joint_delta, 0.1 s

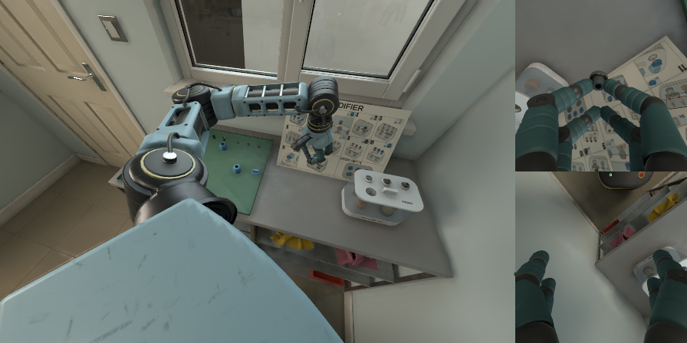R joints -40 134 58 107 -57 88 140, 432 -197 334, 0 0 -100, 0 100 0, 112, tips 19 -66 131, 19 66 131, -19 66 131, -19 -66 131. L joints 67 65 -64 115 -106 89 133, 484 271 188, 23 -2 -97, 5 100 0, 9, tips 18 9 130, 19 -16 131, -19 -6 131, -19 5 131. Torso joints 753. Base. Head 54 52. Camera 98 62 606, 36 50 -79, 81 -59 0

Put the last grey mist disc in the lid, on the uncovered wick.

R501500501499502502499500i500500500m500500500 L549360463392469515495491t500495498i500509497m500509496r500491496 T499 B500500500
